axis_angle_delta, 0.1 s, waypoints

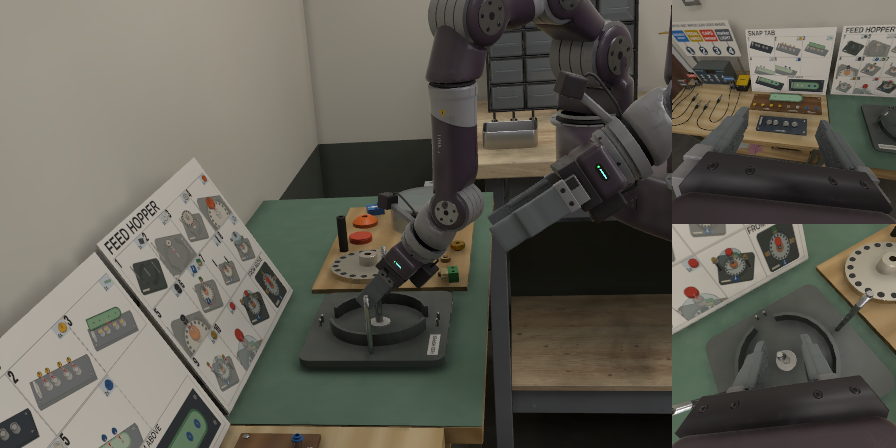R 453 -137 69, 51 -45 -73, -67 -75 0, 46. L 400 350 338, 85 -15 -50, -29 -93 -23, 94. Base. Camera 699 1215 678, -13 -93 -33, -98 17 -10

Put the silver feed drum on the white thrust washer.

right position: 1.9 -6.9 3.2; rotation: 0.14 -0.95 -0.28 0.6
left position: 0.0 0.0 0.0; rotation: 0.82 -0.56 0.09 0.3
base: 0.0 0.1 0.0
